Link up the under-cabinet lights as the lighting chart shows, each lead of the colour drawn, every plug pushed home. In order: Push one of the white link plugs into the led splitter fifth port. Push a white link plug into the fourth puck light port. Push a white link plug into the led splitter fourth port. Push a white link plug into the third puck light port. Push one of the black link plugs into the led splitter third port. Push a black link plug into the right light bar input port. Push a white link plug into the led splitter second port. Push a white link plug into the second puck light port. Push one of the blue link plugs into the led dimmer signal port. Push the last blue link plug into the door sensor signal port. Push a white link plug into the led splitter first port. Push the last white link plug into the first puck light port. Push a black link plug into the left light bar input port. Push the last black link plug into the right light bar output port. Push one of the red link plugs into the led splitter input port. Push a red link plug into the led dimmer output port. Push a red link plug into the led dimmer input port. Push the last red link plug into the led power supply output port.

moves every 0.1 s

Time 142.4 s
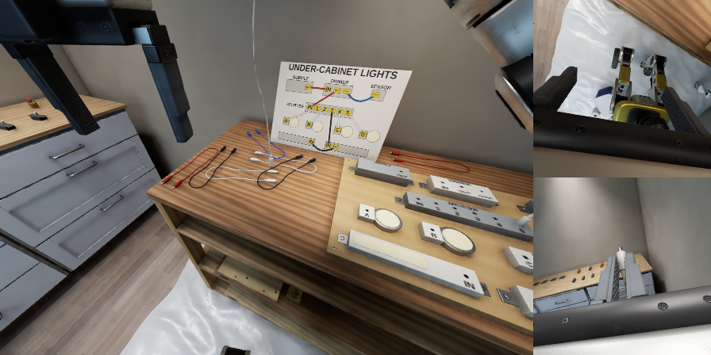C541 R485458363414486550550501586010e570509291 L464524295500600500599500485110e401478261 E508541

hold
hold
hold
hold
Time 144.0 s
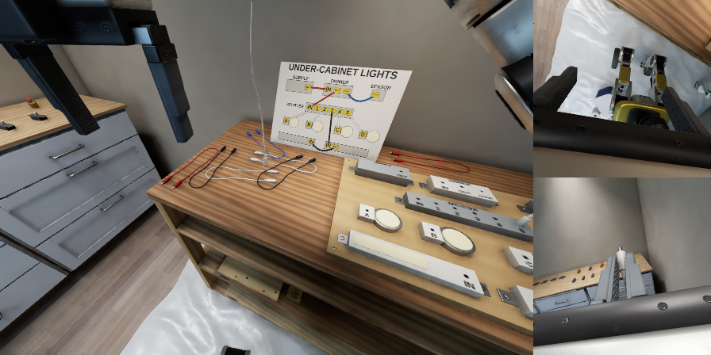C541 R485458363414486550550501586010e570509291 L464524295500600500599500485110e401478261 E508541

hold
hold
hold
hold
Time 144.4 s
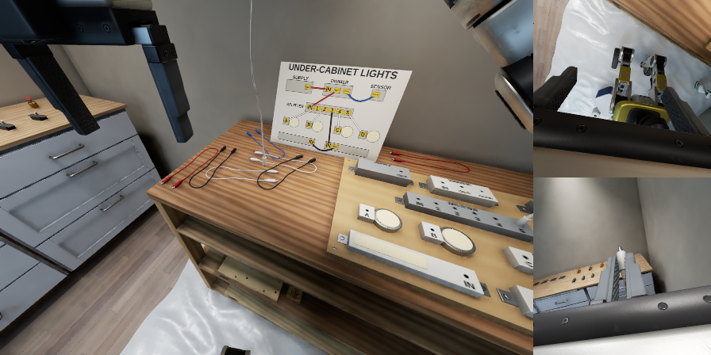C541 R485458363414486550550501586010e570509291 L464524295500600500599500485110e401478261 E508541

R508504498498500496500
R517510496496500491500
R532518492492500485500
R544526489488500479500
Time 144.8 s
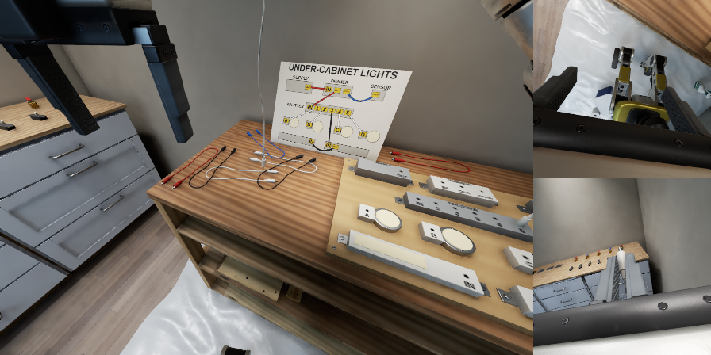C541 R493462362414500550550500586010e576506289 L464524295500600500599500485110e401478261 E508541

R555532486485500475500
R559534483484499473500
R562536482485499473500
R562536481486499475500
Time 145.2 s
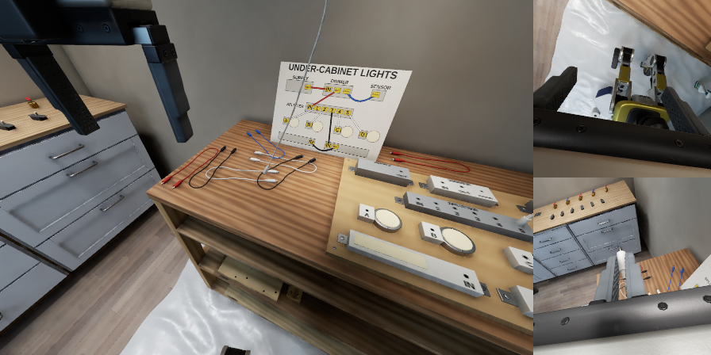C541 R517477355422542546550499587010e587501282 L464524295500600500599500485110e401478261 E508541

R562536481487500479500
R561536481489500482500
R560537481491500486500
R559537481493500489500
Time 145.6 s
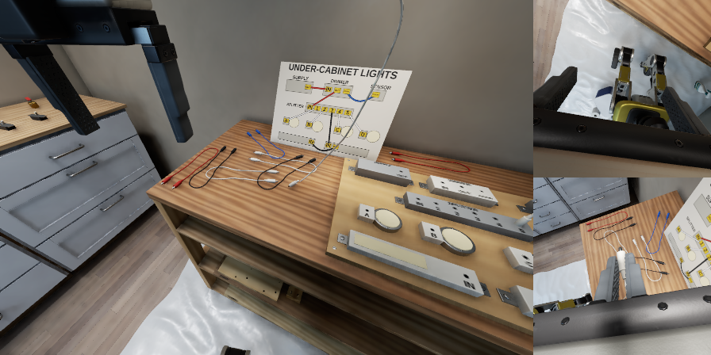C541 R544492347436567537550500586010e599502275 L464524295500600500599500485110e401478261 E508541

R557538482495499491500
R556538482496499493500
R555539482496500494500
R555540482496500493500
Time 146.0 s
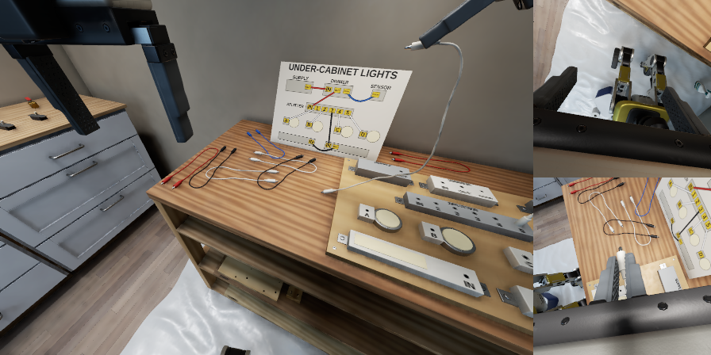C541 R568508339444576533550500587010e613511266 L464524295500600500599500485110e401478261 E508541

R555542482495500491500
R555543482493500488500e517511478
R555543481490500484500
R555543481488500481500
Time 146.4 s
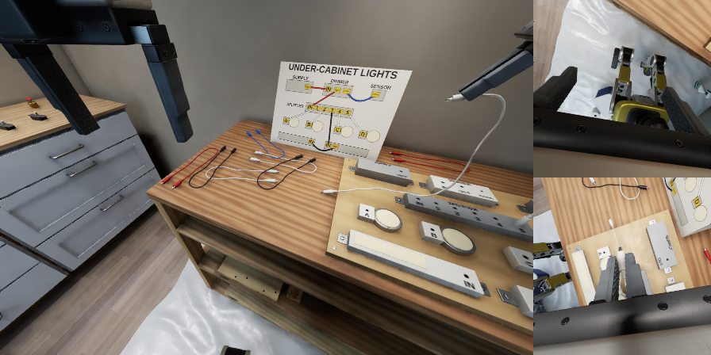C541 R592527331458587524550500587010e620517257 L464524295500600500599500485110e401478261 E508541

R556544481487500478500
R557545481486500476500
R557546480485500474500
R555546481484501472500
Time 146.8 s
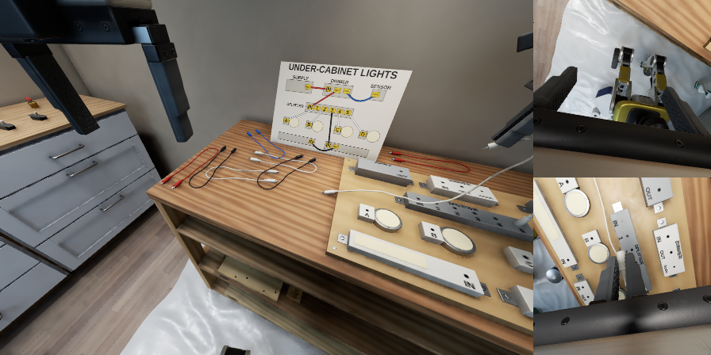C541 R616546323490599505550500587010e623520254 L464524295500600500599500485110e401478261 E508541

R551547483482502470500
R545548485482502470500
R535548488483502472500
R526546491486502475500e495511512
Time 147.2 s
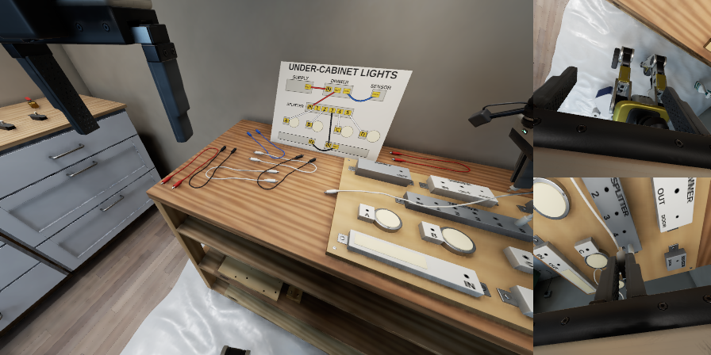C541 R635566316531593479553501585010e622525256 L464524295500600500599500485110e401478261 E508541

R516540495490502482500
R509532497494501489500
R503522499497501495500
R501513500
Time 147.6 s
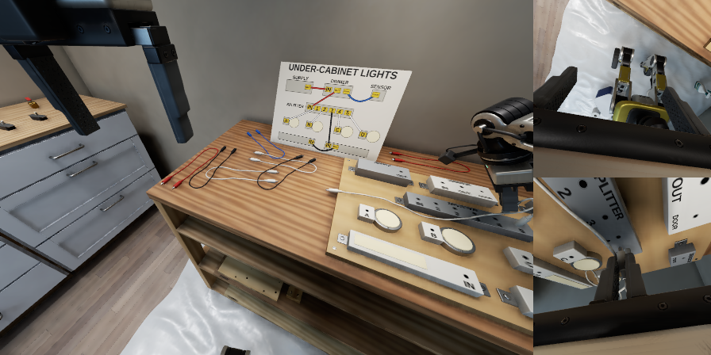C541 R640581314548582468555500583010e620529260 L464524295500600500599500485110e401478261 E508541

R500506500
hold
hold
R499500500
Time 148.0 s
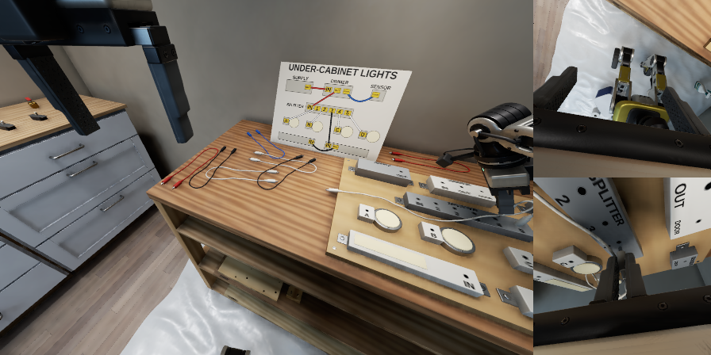C541 R640582314547582468555500583010e620530260 L464524295500600500599500485110e401478261 E508541

hold
hold
R500501500499500499500
R500502500
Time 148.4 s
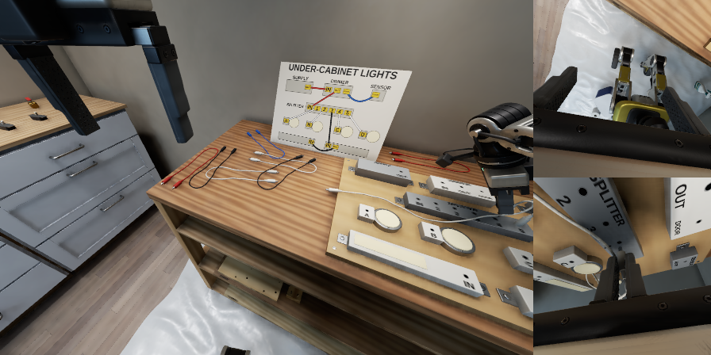C541 R640582314548582468555500583010e620530260 L464524295500600500599500485110e401478261 E508541

R500504500499500498500
R500505499
R500506499
R500507500
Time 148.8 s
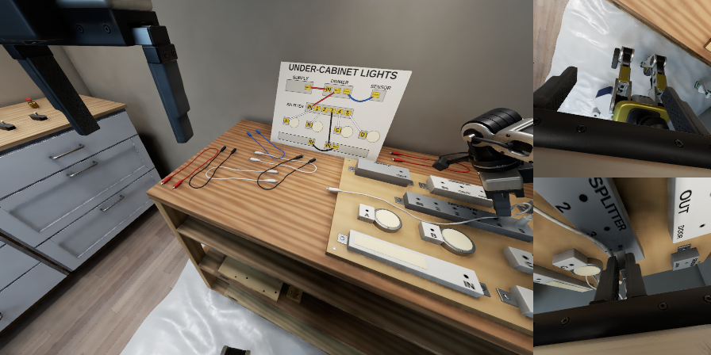C541 R640585314549581467555500583010e620530261 L464524295500600500599500485110e401478261 E508541

R500508500
R500510500
R500512500
R500512499
